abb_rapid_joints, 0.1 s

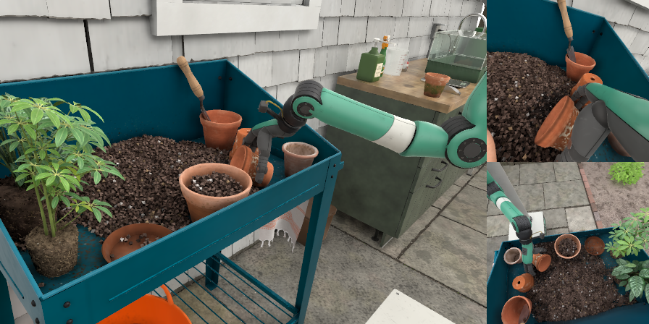R joints -33 8 96 -23 -77 71, 599 273 828, 7 29 -95, 85 -52 -9, 119, tips 21 -16 150, 30 145 144, 5 133 153. Camera -1 1002 1300, 59 -68 -44, -72 -68 9
MoveAbsJ [-33.4,7.5,96.3,-23.0,-77.2,71.2], vmax, fine, tool0;
g_MoveTo 119.0;
Set_thumb [21.4,-15.7,150.3];
Set_index [29.6,145.0,143.9];
Set_middle [5.3,133.1,153.2];

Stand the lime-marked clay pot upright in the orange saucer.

MoveAbsJ [-33.9,13.0,91.6,-23.5,-85.5,65.5], vmax, fine, tool0;
Set_thumb [21.3,-16.6,149.9];
Set_index [29.6,142.0,145.9];
Set_middle [5.4,133.6,153.1];
